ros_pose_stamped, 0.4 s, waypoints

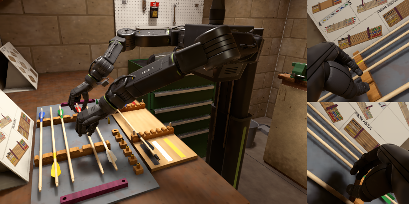R 659 -86 81, 12 0 -99, 99 1 12, 16, tips 13 25 104, 20 53 105, 5 54 105, -9 34 55, -18 33 50. L 669 143 85, 18 -20 -96, -98 0 -19, 7, tips 13 -25 105, 13 -53 106, 6 -36 63, -8 -34 55, -18 -33 50. Base. Camera 738 810 445, -40 -84 -36, -91 42 1
right_pose: {position: {x: 0.6590, y: -0.0858, z: 0.0805}, orientation: {x: 0.704, y: 0.708, z: 0.041, w: 0.041}}
right_gripper: {position: 0.0156}
right_thumb: {thumb_x: 0.0126, thumb_y: 0.0253, thumb_z: 0.1041}
right_index: {index_x: 0.0203, index_y: 0.0533, index_z: 0.1048}
right_middle: {middle_x: 0.0053, middle_y: 0.0538, middle_z: 0.1054}
right_ring: {ring_x: -0.0086, ring_y: 0.0338, ring_z: 0.0554}
right_little: {little_x: -0.0180, little_y: 0.0330, little_z: 0.0501}
left_pose: {position: {x: 0.6688, y: 0.1426, z: 0.0850}, orientation: {x: 0.694, y: -0.707, z: 0.136, w: 0.003}}
left_gripper: {position: 0.0069}
left_thumb: {thumb_x: 0.0126, thumb_y: -0.0253, thumb_z: 0.1046}
left_index: {index_x: 0.0127, index_y: -0.0532, index_z: 0.1056}
left_middle: {middle_x: 0.0056, middle_y: -0.0363, middle_z: 0.0628}
left_ring: {ring_x: -0.0082, ring_y: -0.0337, ring_z: 0.0552}
left_little: {little_x: -0.0179, little_y: -0.0330, little_z: 0.0497}
base: {forward: 0.0000, left: 0.0000, turn_left: 0.000}

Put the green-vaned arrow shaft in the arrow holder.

right_pose: {position: {x: 0.7072, y: -0.0864, z: 0.0776}, orientation: {x: 0.703, y: 0.707, z: 0.060, w: 0.055}}
right_gripper: {position: 0.0157}
right_thumb: {thumb_x: 0.0125, thumb_y: 0.0252, thumb_z: 0.1041}
right_ring: {ring_x: -0.0087, ring_y: 0.0333, ring_z: 0.0553}
right_little: {little_x: -0.0174, little_y: 0.0331, little_z: 0.0497}
left_pose: {position: {x: 0.7110, y: 0.0944, z: 0.0816}, orientation: {x: 0.706, y: -0.703, z: 0.060, w: -0.059}}
left_gripper: {position: 0.0071}
left_thumb: {thumb_x: 0.0125, thumb_y: -0.0251, thumb_z: 0.1046}
left_index: {index_x: 0.0124, index_y: -0.0533, index_z: 0.1055}
left_middle: {middle_x: 0.0056, middle_y: -0.0362, middle_z: 0.0628}
left_little: {little_x: -0.0175, little_y: -0.0332, little_z: 0.0493}
base: {forward: 0.0000, left: 0.0001, turn_left: 0.000}
